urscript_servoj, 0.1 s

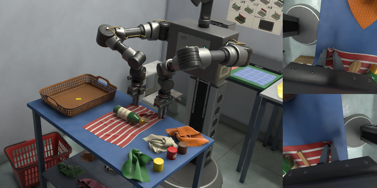R joints 92 25 -117 131 -69 -15 103, 363 -187 14, 0 0 -100, -100 0 0, 8. L joints 99 -8 -122 116 -56 -6 -61, 355 8 15, 1 0 -100, 100 -1 1, 22. Torso joints 702. Base. Camera 1591 918 947, -67 -58 -47, -68 73 7
servoj([1.6048, 0.4331, -2.0348, 2.2904, -1.2054, -0.2632, 1.8043]) # right
rq_move(237) # right
servoj([1.7362, -0.1416, -2.1291, 2.0252, -0.9779, -0.1010, -1.0600]) # left
rq_move(205) # left
set_torso([0.702])
set_base([0.000, 0.000, 0.0000])

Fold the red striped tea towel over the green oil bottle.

servoj([1.6000, 0.4350, -2.0368, 2.2832, -1.2031, -0.2667, 1.7959]) # right
servoj([1.7295, -0.1417, -2.1325, 2.0170, -0.9757, -0.0948, -1.0675]) # left
rq_move(211) # left
set_base([0.000, 0.000, -0.0002])
